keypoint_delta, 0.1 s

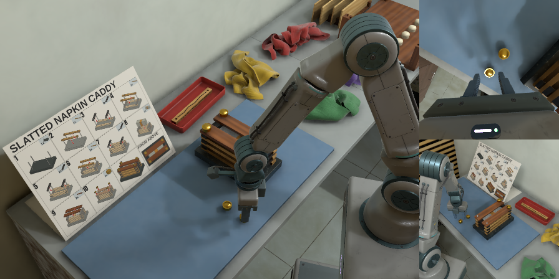R 91 1030 708, -1 100 -1, 1 1 100, 42. Base. Camera 1091, 0 73 68, 100 0 0

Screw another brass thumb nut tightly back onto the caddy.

R500514500 B500500500
